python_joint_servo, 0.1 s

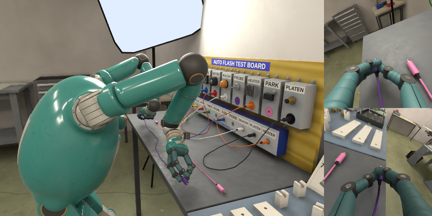R joints 133 54 -134 133 -87 97 75, 323 -357 48, -8 -85 -53, -92 -13 36, 0, tips 0 -7 143, 12 0 143, -12 16 147. L joints 130 54 -129 129 -90 101 70, 358 347 48, -3 85 -52, 92 -19 -36, 0, tips 0 8 144, 12 0 143, -12 -15 147. Torso joints 423. Base. Camera 44 -977 462, 30 92 -25, 95 -31 -2
right.servo_j([2.329, 0.937, -2.340, 2.327, -1.510, 1.696, 1.311])
right.gripper.move(0.000)
right.move_thumb(0.000, -0.007, 0.143)
right.move_index(0.012, 0.000, 0.143)
right.move_middle(-0.012, 0.016, 0.147)
left.servo_j([2.276, 0.938, -2.255, 2.243, -1.563, 1.768, 1.219])
left.gripper.move(0.000)
left.move_thumb(0.000, 0.008, 0.144)
left.move_index(0.012, 0.000, 0.143)
left.move_middle(-0.012, -0.015, 0.147)
torso.move(0.423)
base.move(0.000, 0.000, 0.000)

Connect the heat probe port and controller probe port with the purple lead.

right.servo_j([2.340, 0.913, -2.319, 2.320, -1.506, 1.705, 1.292])
right.move_thumb(0.000, 0.003, 0.138)
right.move_index(0.012, -0.004, 0.141)
right.move_middle(-0.012, 0.000, 0.141)
left.servo_j([2.305, 0.918, -2.255, 2.239, -1.566, 1.764, 1.187])
left.move_thumb(0.000, -0.001, 0.140)
left.move_index(0.012, 0.003, 0.141)
left.move_middle(-0.012, 0.002, 0.140)
